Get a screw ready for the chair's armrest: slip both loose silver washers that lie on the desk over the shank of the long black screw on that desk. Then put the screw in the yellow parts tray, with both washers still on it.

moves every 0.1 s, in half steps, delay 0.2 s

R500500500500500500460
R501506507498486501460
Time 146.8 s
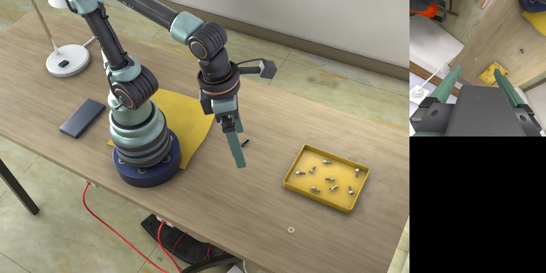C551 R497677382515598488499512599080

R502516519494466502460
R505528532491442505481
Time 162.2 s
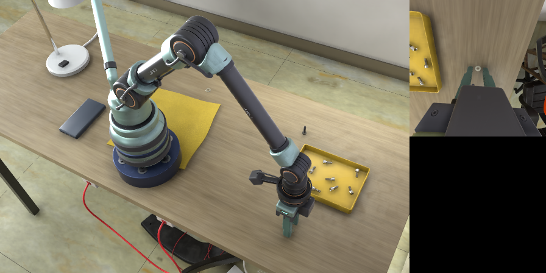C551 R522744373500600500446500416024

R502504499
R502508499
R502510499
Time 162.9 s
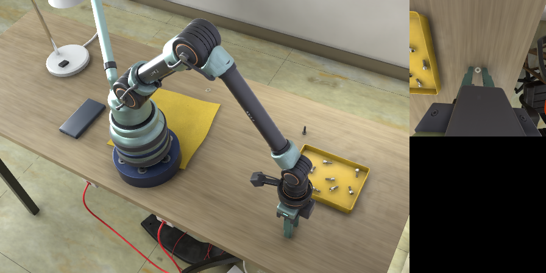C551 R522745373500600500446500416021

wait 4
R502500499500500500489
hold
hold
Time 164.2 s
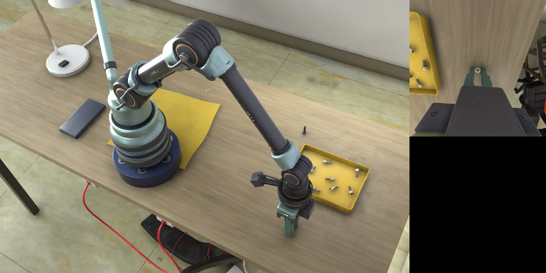C551 R522745373500600500446500416014

R526454581487476477500
R532468589484474467500
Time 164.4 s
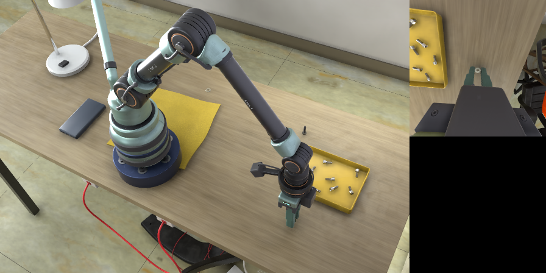C551 R523741376500600500449500414014

R533484591485474461500
R535492602487470464500
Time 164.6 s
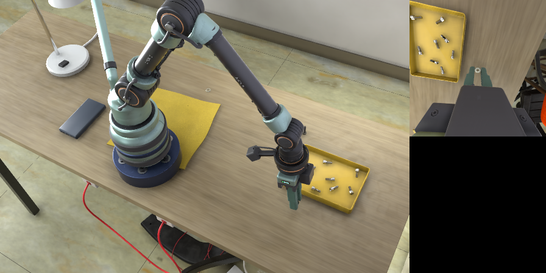C551 R527735387512599494459500409014

R535496612493468475500
R531500620499466496500
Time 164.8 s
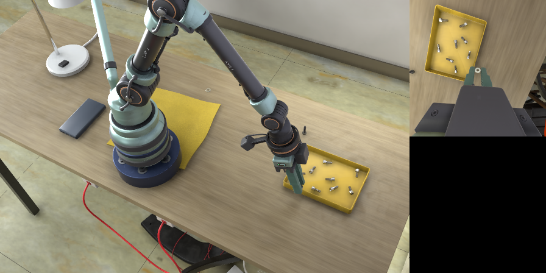C551 R530734396527596491468500405014

R525504623504466515500
R521506624504466530500
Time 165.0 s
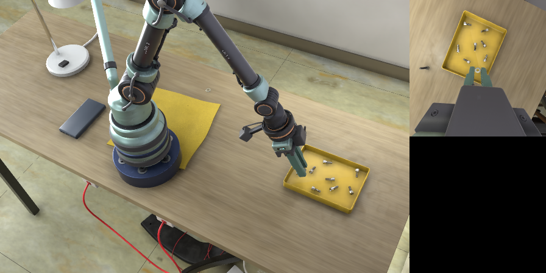C551 R533733408535593492480500402014

R519506620503468539500
R515504603500474538500
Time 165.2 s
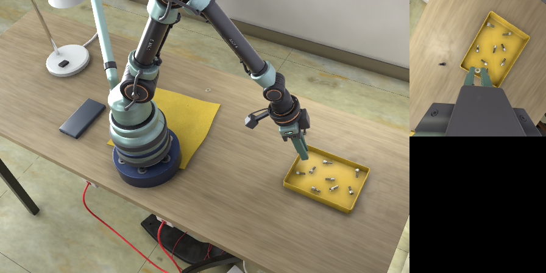C551 R535734417531595496489500401014

R510506581499480531500
R507510553499486521500
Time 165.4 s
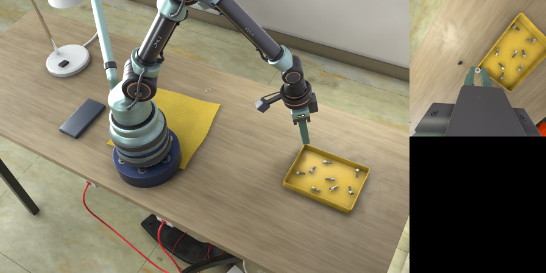C551 R537734430518598500501500400014

R502514529498492514500
R501510512
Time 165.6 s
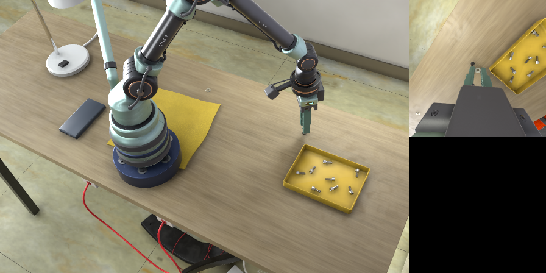C551 R539735440504600500510500401014

R501504504
hold
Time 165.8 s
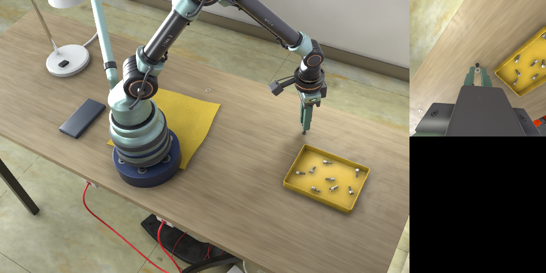C551 R539736442501600500513500401014

hold
hold
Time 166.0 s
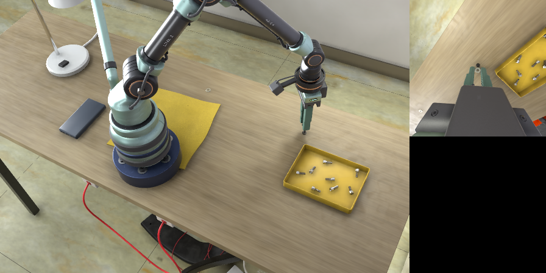C551 R539737443500600500513500401014

R502502499
hold
R502504499
hold
